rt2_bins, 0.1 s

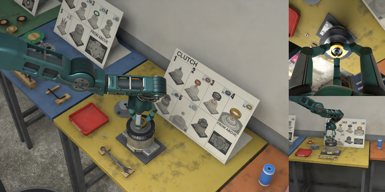R 570 44 964, -1 0 -100, 69 -73 -1, 40, tips 0 -28 152, 24 14 151, -25 14 152. Camera 442 -976 2177, 10 69 -72, 99 -14 0

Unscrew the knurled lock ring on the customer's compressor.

0 128 128 128 128 128 125 210 128 122 130 134 132 131 121 132 131
